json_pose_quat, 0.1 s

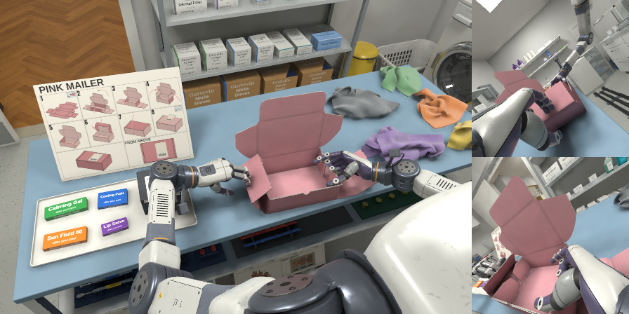R 514 -147 70, 7 95 -32, 100 -8 -1, 52, tips 16 1 125, 15 92 125, 6 44 74, -10 40 66, -22 39 59. L 543 115 72, -3 -60 -80, 4 80 -60, 41, tips 15 -19 124, 24 -75 125, 6 -76 125, -10 -40 66, -21 -39 59. Base. Camera -1 324 833, 64 -23 -74, -33 -94 1
{"right": {"position": [0.514, -0.147, 0.070], "rotation": [0.400, -0.597, -0.550, -0.426], "gripper": 0.052, "thumb": [0.016, 0.001, 0.125], "index": [0.015, 0.092, 0.125], "middle": [0.006, 0.044, 0.074], "ring": [-0.010, 0.040, 0.066], "little": [-0.022, 0.039, 0.059]}, "left": {"position": [0.543, 0.115, 0.072], "rotation": [0.006, -0.022, -0.948, 0.319], "gripper": 0.041, "thumb": [0.015, -0.019, 0.124], "index": [0.024, -0.075, 0.125], "middle": [0.006, -0.076, 0.125], "ring": [-0.010, -0.040, 0.066], "little": [-0.021, -0.039, 0.059]}, "base": [0.000, 0.000, 0.000]}

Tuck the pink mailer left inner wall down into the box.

{"right": {"position": [0.516, -0.150, 0.060], "rotation": [0.407, -0.600, -0.542, -0.424], "thumb": [0.011, 0.002, 0.124], "index": [0.008, 0.096, 0.123], "little": [-0.021, 0.039, 0.059]}, "left": {"position": [0.544, 0.094, 0.069], "rotation": [0.009, -0.022, -0.938, 0.345], "gripper": 0.045, "thumb": [0.015, -0.017, 0.125], "index": [0.023, -0.078, 0.126], "little": [-0.021, -0.039, 0.060]}}
